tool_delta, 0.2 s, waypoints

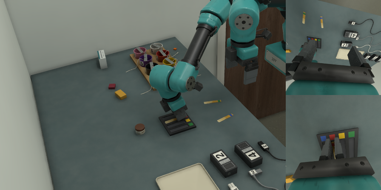R 46 887 1070, 25 96 9, 34 0 -94, 11. L 241 664 991, 0 100 0, 34 0 -94, 94. Camera 1712, -6 59 81, 99 10 0

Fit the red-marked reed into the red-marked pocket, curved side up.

R500500500500500499509
